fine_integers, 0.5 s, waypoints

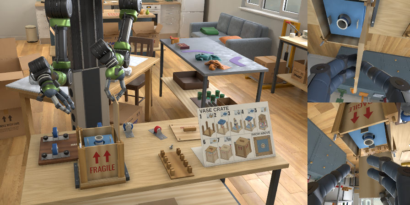R 540 -386 354, 45 46 -77, -78 62 -10, 27, tips 0 -22 145, 12 21 147, -12 21 146. L 594 -182 379, 40 -26 -88, 35 93 -12, 0, tips 0 9 145, 12 -8 146, -12 -9 146. Base. Camera 1796 -828 952, -74 54 -40, 58 82 2
53994,-38570,35366,-11152,21961,2802,2660,0,-2245,14506,1152,2149,14671,-1152,2102,14639,59437,-18228,37943,4401,26349,-2705,0,0,861,14476,1151,-750,14609,-1151,-881,14590,0,0,0

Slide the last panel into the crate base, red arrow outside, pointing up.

54004,-38553,35370,-11158,21964,2788,2670,0,-2253,14502,1152,2160,14666,-1152,2113,14634,60355,-18557,26719,4450,26841,-2574,0,0,-1255,13415,1151,1749,13211,-1152,967,13657,-2,2,-3
